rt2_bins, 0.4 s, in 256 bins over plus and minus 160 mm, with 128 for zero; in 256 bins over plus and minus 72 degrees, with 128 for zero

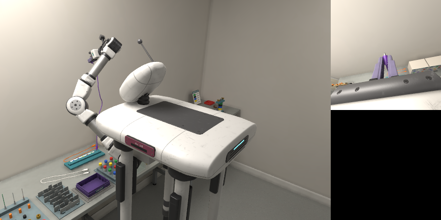R 699 -124 731, 89 1 -46, 1 -100 0, 11. Base. Camera -480 703 966, 56 -75 -35, -78 -62 6

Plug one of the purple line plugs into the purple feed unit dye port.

0 128 128 128 128 128 128 255 128 128 128
